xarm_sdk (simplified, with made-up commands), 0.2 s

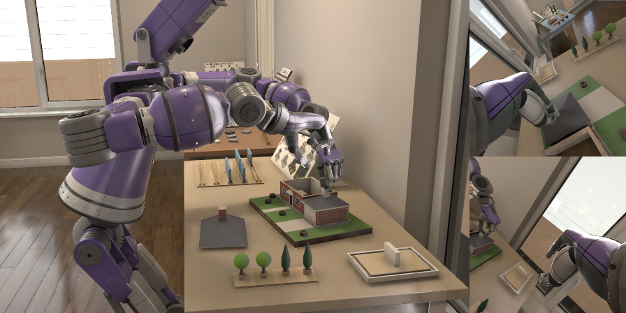R 419 -409 316, 40 15 -91, 85 31 42, 24, tips 15 20 124, 15 74 125, 6 43 74, -10 40 66. L 550 -62 126, 1 0 -100, -22 98 -1, 13, tips 15 -27 125, 15 -66 126, 7 -44 74, -10 -40 66. Base. Camera 150 -1354 592, 10 96 -27, 99 -11 -2
right.set_servo_cartesian([419.1, -408.9, 316.2, 154.9, 0.0, 110.0])
right.set_gripper_position(211)
right.move_thumb(15.2, 19.8, 124.2)
right.move_index(15.3, 73.9, 125.2)
right.move_middle(6.3, 43.4, 74.1)
right.move_ring(-10.0, 40.4, 66.0)
left.set_servo_cartesian([550.3, -61.7, 125.9, -179.7, 0.7, -167.4])
left.set_gripper_position(116)
left.move_thumb(14.9, -26.9, 124.6)
left.move_index(14.8, -66.5, 125.9)
left.move_middle(6.7, -43.6, 73.6)
left.move_ring(-10.0, -40.3, 66.1)
base.move(0.0, 0.0, 0.0)

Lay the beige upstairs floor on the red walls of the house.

right.set_servo_cartesian([419.0, -408.9, 316.2, 154.9, 0.0, 110.0])
right.set_gripper_position(210)
right.move_thumb(15.2, 19.9, 124.2)
right.move_index(15.3, 74.1, 125.2)
right.move_middle(6.2, 43.3, 73.4)
right.move_ring(-9.9, 40.2, 65.3)
left.set_servo_cartesian([550.4, -61.8, 157.0, -179.7, 0.7, -167.4])
left.move_thumb(14.7, -26.8, 124.6)
left.move_index(14.6, -66.2, 125.9)
left.move_middle(6.6, -43.7, 73.8)
left.move_ring(-9.9, -40.2, 65.3)
base.move(0.0, 0.1, 0.0)
